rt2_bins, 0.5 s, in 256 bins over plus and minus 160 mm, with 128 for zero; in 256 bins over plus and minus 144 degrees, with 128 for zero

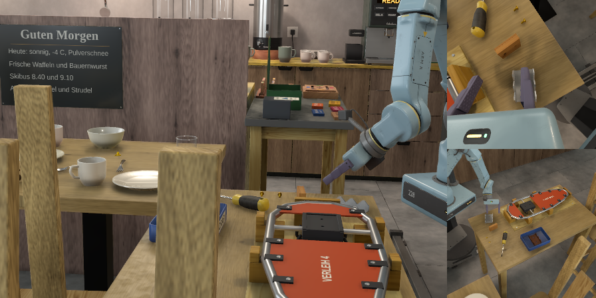R 453 86 88, 50 -53 -68, -67 -74 8, 72. Base. Camera 1077 1417 445, -25 -95 -21, -97 25 2

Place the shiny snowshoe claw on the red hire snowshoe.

0 118 127 120 128 127 127 0 128 128 128
